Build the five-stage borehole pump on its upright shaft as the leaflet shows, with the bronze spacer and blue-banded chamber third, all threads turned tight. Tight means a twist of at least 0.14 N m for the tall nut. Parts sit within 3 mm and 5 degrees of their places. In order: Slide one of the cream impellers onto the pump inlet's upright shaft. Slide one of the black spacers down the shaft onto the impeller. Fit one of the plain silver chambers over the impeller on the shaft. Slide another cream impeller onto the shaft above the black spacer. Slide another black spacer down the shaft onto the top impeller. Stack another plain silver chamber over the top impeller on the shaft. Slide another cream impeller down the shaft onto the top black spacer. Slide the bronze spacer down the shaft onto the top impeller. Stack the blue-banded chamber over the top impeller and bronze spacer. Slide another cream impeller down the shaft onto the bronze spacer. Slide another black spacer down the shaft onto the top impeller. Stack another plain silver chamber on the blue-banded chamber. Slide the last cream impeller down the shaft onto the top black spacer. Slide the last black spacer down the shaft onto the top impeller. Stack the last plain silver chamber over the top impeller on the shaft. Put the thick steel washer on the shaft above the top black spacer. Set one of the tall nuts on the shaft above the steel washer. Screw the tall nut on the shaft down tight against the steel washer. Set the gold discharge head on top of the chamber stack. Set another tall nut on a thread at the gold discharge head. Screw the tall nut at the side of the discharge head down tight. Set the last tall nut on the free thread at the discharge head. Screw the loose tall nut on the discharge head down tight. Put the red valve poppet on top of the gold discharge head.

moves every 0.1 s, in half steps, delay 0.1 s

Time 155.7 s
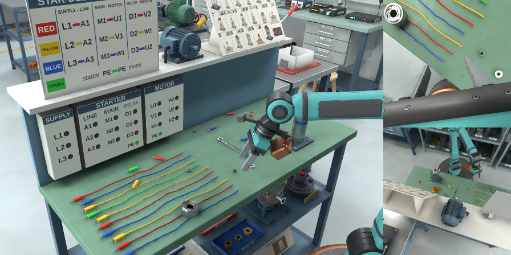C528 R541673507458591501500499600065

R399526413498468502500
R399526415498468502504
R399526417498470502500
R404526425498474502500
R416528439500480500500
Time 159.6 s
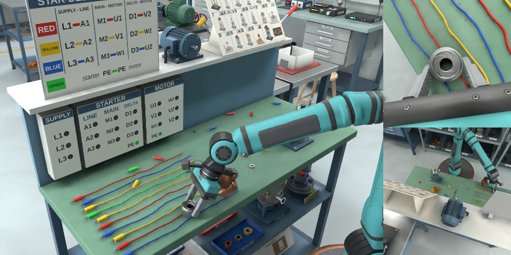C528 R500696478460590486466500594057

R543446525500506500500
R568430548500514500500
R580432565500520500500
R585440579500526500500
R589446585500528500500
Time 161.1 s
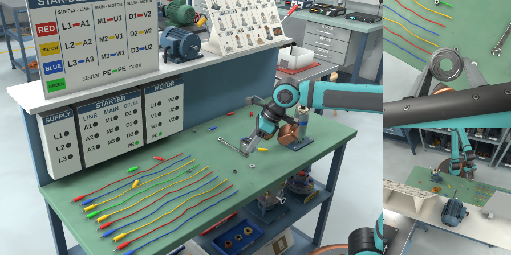C528 R552664527458590508521500598057

R589452589502532500500
R591452587502532500500
R591452589502532498500
R591454589502530498500
R591452589502530498500
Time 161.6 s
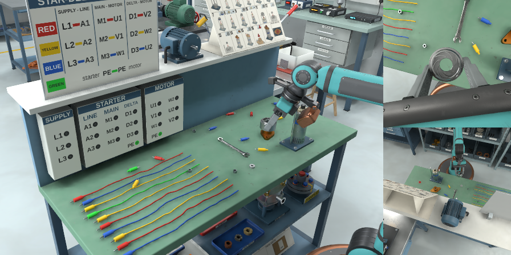C528 R573654547461590518544501590057

R591452587500532500500
R591452589500532500500
R591452589502532498500
R591454589502532498500
R591454589502532498500
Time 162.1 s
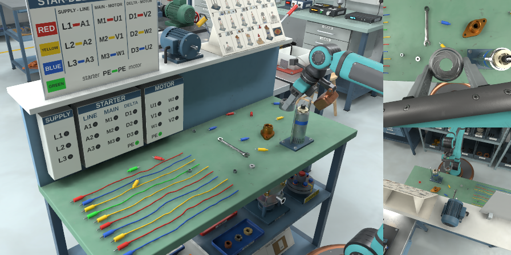C528 R593643566467590527563501577057

R591460589500528498500
R587468585502524498500
R572492570502516500500
R552516550502510500500
R531536529
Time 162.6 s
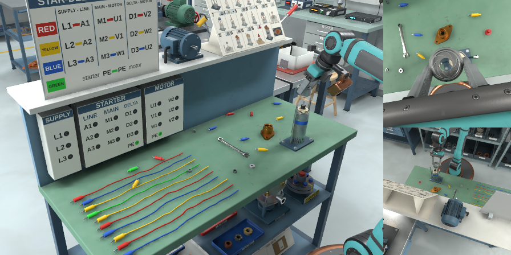C528 R612637584472590532576501565057

R518542513
R508528504
R504512500
hold
hold
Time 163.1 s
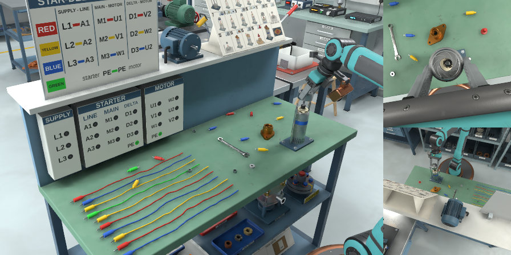C528 R615644587473590533577500564057

hold
hold
hold
R500498496
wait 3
R502498498
R502502498
R502516498
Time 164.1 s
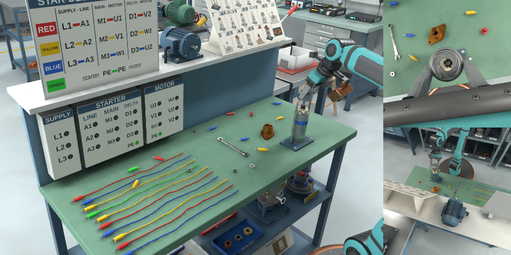C528 R615644587473590533577500564057

R500530498
R500540498
R500544498
R502544498
R502542498
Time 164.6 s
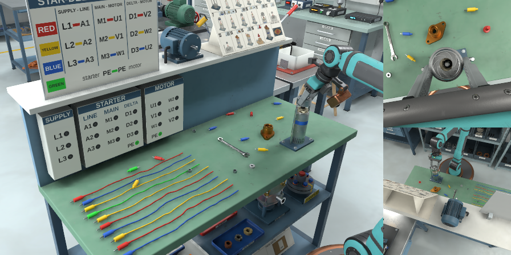C528 R614651587472590533577500564057

R502534498
R502524498
R502512498
hold
hold
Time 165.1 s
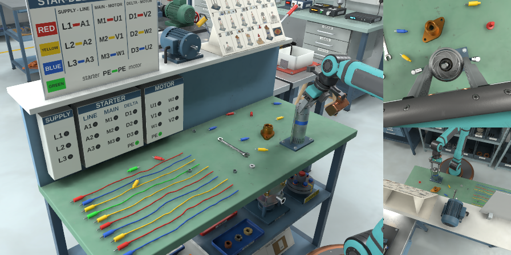C528 R615659587472590533577500564057

R502500498500500500510
R502500498500500500505
R504498494
R521490475
R540480449
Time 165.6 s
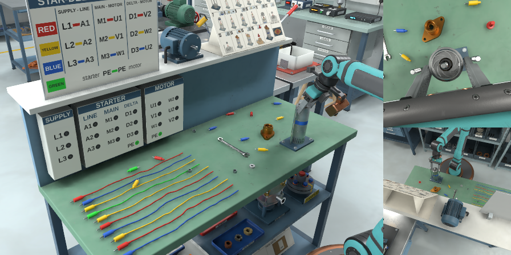C528 R615659587473590533577500564062

R547478423500494500500
R533486409500488500494
R489512408500476500500
R445536410500466498495
R413552415500458498500
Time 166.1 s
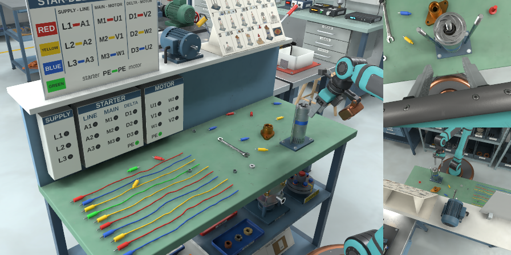C528 R621657571470590531572500569056

R403556419498456500495
R401558419498454500500
R401556419498454502496
R399558417498454502500
R399556419498456502497
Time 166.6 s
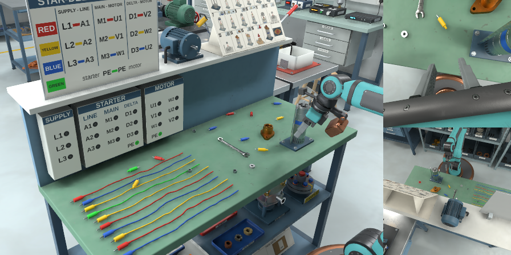C528 R600670553463591520546499589042

R402552431498462500500
R406548447498468500500
R411540471498478502500
R416532489
R420526503500496502500
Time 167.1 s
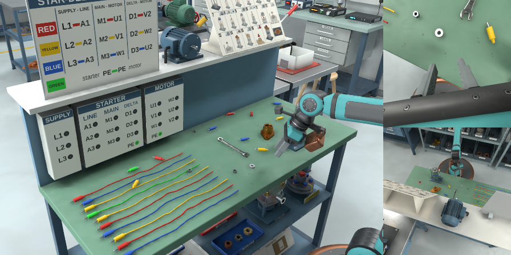C528 R576682539459591508519500598039

R422524509
R426524512
R436520510
R458512507
R482504501
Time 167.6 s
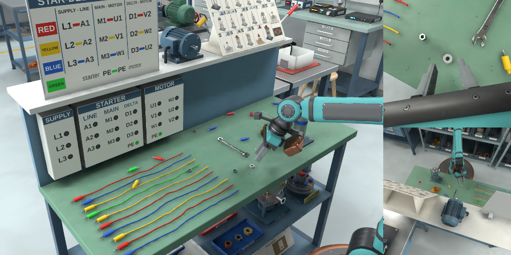C528 R561687541459591508518500598039

hold
hold
hold
R500516500
R500532502500498500500
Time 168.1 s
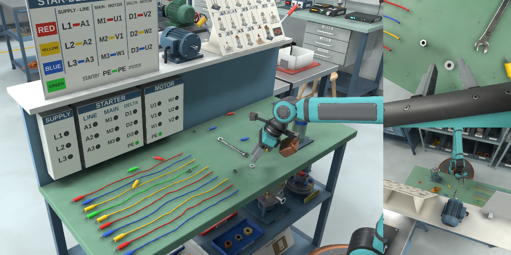C528 R559688541458591508518500598039

R500540502
R500534500
R502526498
R502520498
R502512500
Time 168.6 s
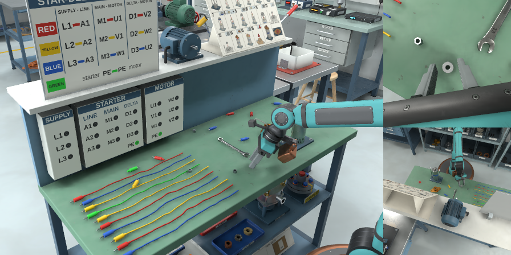C528 R558696542458591508517500598039

hold
hold
R500498498500500500476
hold
hold
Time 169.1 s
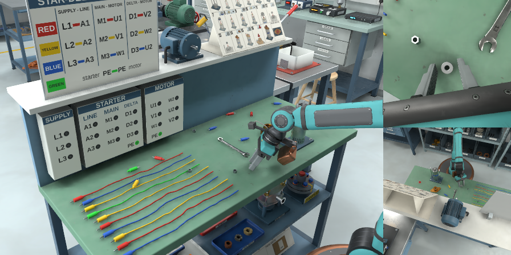C528 R558697542458591508518500598030

hold
hold
R502498498500500500494
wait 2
R520470501500502500500
R540442507500506500500
R559414522500514500500
R565406538500522500500
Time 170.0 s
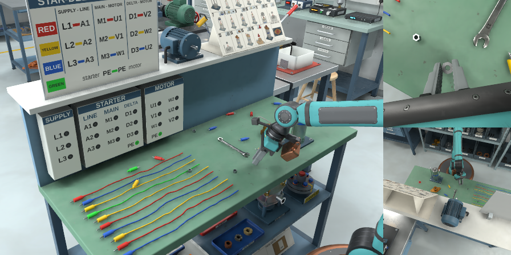C528 R563691543458591508520500598020

R568402554500530500500
R568404562500534500500
R568404566502536500500
R568406566502536498500
R568404566502536498500
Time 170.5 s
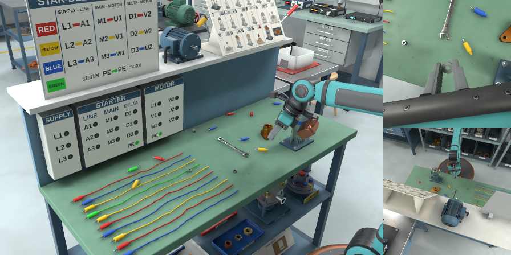C528 R578670555461590518542500591020

R568404566500536498500
R568404568500536500500
R570406568500536500500
R572410568502536500500
R576416571502534498500
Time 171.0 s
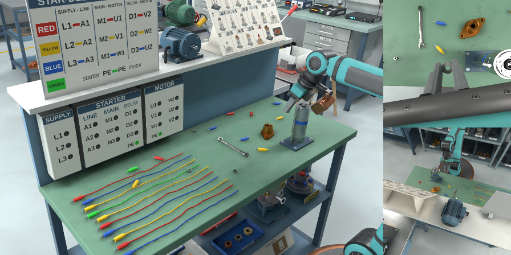C528 R593649570467591527565501576020

R582436575502528498500
R584462577500520498500
R572494564
R554516548
R533534527502502500500
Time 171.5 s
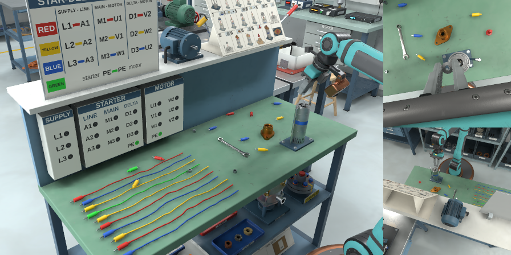C528 R610639586473591532576501564020

R518540513
R508530504
hold
hold
hold
